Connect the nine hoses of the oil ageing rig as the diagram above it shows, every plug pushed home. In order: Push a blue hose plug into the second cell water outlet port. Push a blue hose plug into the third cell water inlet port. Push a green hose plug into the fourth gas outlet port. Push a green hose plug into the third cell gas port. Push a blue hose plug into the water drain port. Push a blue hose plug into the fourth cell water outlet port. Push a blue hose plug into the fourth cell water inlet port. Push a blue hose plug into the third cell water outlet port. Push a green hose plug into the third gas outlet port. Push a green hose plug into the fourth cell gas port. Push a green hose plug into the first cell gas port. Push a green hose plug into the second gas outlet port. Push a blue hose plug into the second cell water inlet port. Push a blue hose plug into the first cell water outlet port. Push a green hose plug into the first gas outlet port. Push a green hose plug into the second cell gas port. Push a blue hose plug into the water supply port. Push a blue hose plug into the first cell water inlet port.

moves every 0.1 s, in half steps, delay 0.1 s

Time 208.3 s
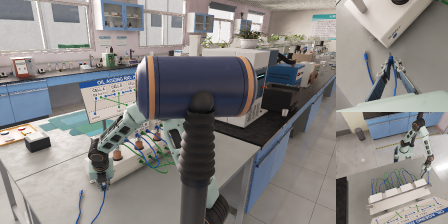C520 R436664454483591538592501539012e509543399

R546502539500444500500
R537502545500452500500
R521504550500470500500
R508504549500484500500
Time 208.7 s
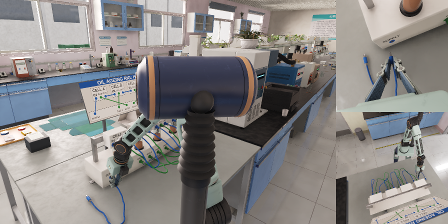C520 R444665463471591528571501571012e518543407

R494504534
R488504521
R492502510
R497500503
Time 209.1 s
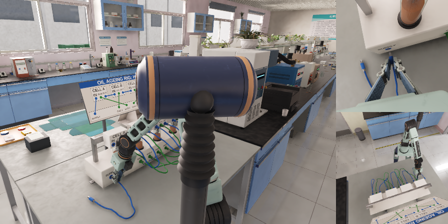C520 R443666469470591527568501574012e518544411

hold
hold
R496500499501498498500
R494500500
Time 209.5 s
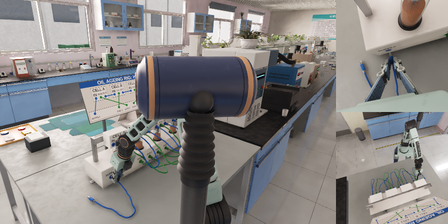C520 R443666470470591527568501574012e518544411

R490500505
R488500511
R485500514
R481500517502500501500
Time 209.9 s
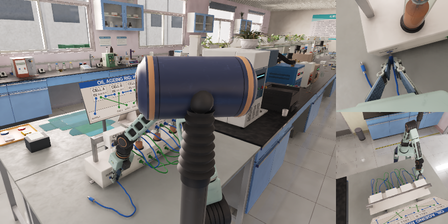C520 R441666471470592527567500574012e516545412

R478498522505500504500
R472496526506500506500
R469494527506500508500
R466492530507500509500
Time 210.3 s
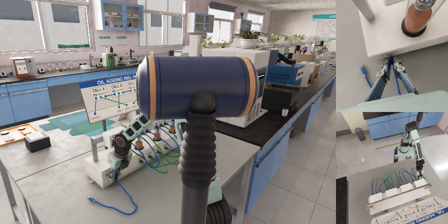C520 R439666472471592527567499574012e514547414

R466492530
hold
hold
R478494520
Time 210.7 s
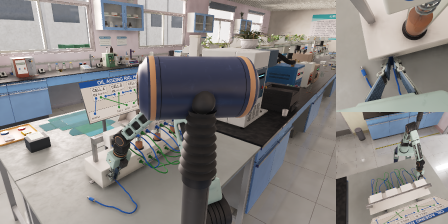C520 R438666474471592527567499574012e513547415

R490496509504500506500
R503496499501500503500
R504498495
hold
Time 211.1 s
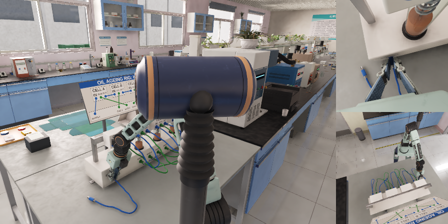C520 R438666474470591528567500574012e514547414

hold
R503498499500500500511
R500500500
hold
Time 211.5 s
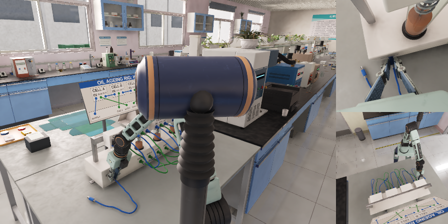C520 R438666473470591528567499574019e514546414

hold
hold
R503478497
R503458492
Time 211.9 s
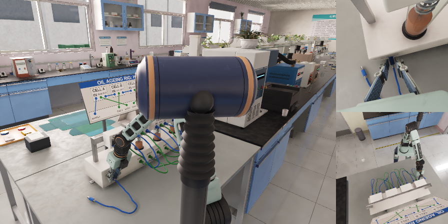C520 R438666473470591528567499574023e514546414

R497454480501496498500
R485468465499494497500
R467486444496486494500
R454500427492478493506
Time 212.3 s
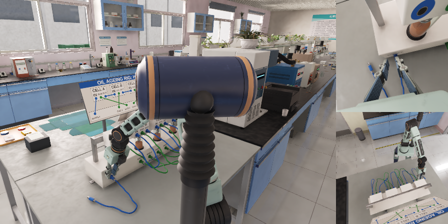C520 R436657468470592527565499576024e517544409

R446512419493474491500
R448518425494476492500
R454524437494480494500
R467526456497488497500e476516521
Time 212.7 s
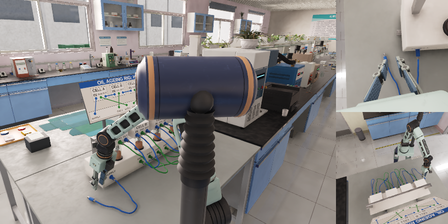C520 R425660451472595517550499587029e512545409

R480526478499494497500e481514517
R490522492
R496514499
hold
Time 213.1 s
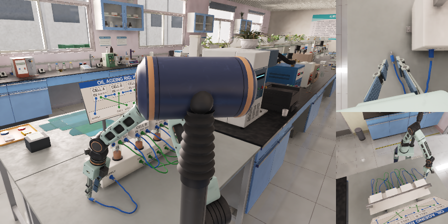C520 R421666447473595515546499589030e507548413

hold
hold
R501518503499500502500
R501536504
R496542505497502501500
